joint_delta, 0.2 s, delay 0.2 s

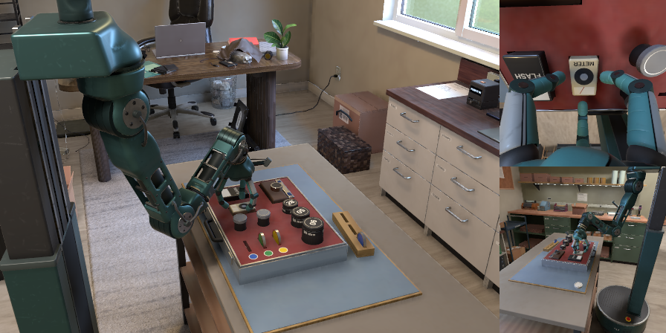R joints -46 15 109 15 -86 160, 354 324 93, 0 0 -100, -34 -94 0, 63, tips 0 -40 152, 34 20 152, -34 20 152. Torso joints 693. Base. Camera 220 -1000 885, 11 89 -45, 99 -13 -1

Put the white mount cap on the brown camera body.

R427578468489457532501t500500500i500500500m501500500 B500500500
